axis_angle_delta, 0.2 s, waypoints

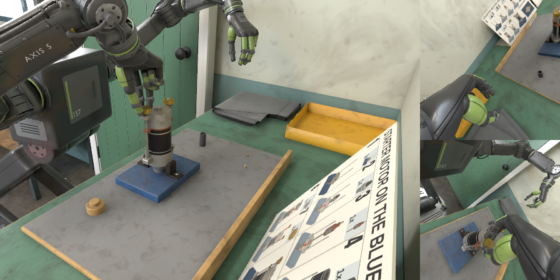R 407 -215 209, 18 4 -98, -17 99 1, 17, tips 15 30 124, 23 60 124, 6 64 126, -10 43 56, -22 42 51. L 529 210 239, 0 0 -100, -76 65 0, 33, tips 15 -23 125, 24 -70 125, 6 -71 125, -10 -40 66, -22 -39 59. Base. Camera 678 -728 427, -21 87 -46, 96 26 5

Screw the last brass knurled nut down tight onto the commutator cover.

right position: 0.0 0.0 0.0; rotation: -0.93 0.31 0.21 0.1; gripper: 2.0; thumb: 0.0 -0.2 0.0; index: 0.0 0.2 0.0; middle: 0.0 0.2 0.0; ring: 0.0 0.0 0.0; little: 0.1 -0.1 0.1
left position: 0.0 0.0 0.0; gripper: 3.2; thumb: 0.0 0.0 0.0; index: 0.0 0.0 0.0; middle: 0.0 0.0 0.0; ring: 0.0 -0.1 -0.1; little: 0.0 0.0 -0.1
